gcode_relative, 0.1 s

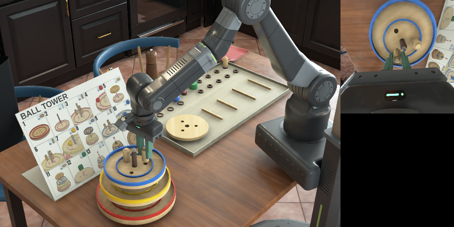R 118 568 175, 0 0 -100, 92 40 0, 21. Base. Camera -1066 1063 1152, 75 -37 -55, -44 -90 -1

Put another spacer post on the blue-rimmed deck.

G91 G1 X-0.7 Y0.0 Z-4.7 A0.4 B-0.2 C0.0 S0.0
